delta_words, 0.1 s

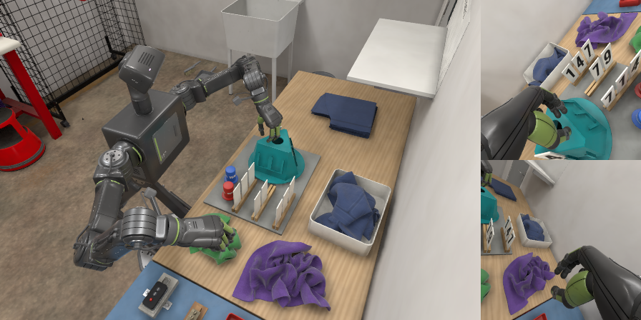R -83 699 420, 25 97 7, 93 -26 28, 21, tips 15 29 124, 23 65 125, 6 65 125, -10 40 66, -22 40 59. L 71 811 955, -8 99 10, -69 -13 71, 24, tips 15 -28 124, 24 -66 126, 6 -66 125, -10 -40 66, -22 -39 59. Base. Camera 1020, -3 70 71, 100 4 0

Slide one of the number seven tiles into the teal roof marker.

R right 0 tipaway 0 open 1t500500500i500500500m500501500r500499500l500500500 L left 30 down 13 near 44 tipnear 3 ccw 8 tipright 2 open 1t500500500i500500500m500500500r500500500l500500500 B500500500
